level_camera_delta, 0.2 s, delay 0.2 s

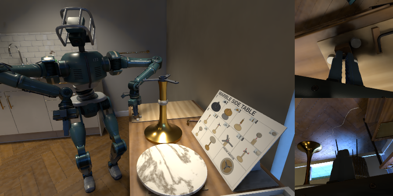R -422 437 702, 12 82 -56, 98 0 20, 0. L -102 511 1057, 1 100 -1, 41 0 91, 8. Base. Camera 559, -1 35 94, 100 4 0

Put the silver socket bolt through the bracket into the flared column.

R500500500 L519438480500507500492 B500500500
